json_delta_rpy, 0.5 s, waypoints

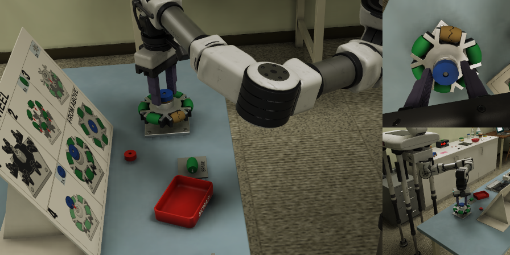R 701 -83 80, 0 0 -100, 62 78 0, 44. Base. Camera 644 1114 810, 0 -82 -57, -100 4 -6

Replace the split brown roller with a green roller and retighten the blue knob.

{"arm": {"position": {"x": -0.4, "y": -0.5, "z": 0.0}, "rotation": {"roll": -0.1, "pitch": 0.1, "yaw": -0.1}, "grip": 0.00}, "base": {"forward": 0.1, "left": 0.0, "turn_left": 0.0}}
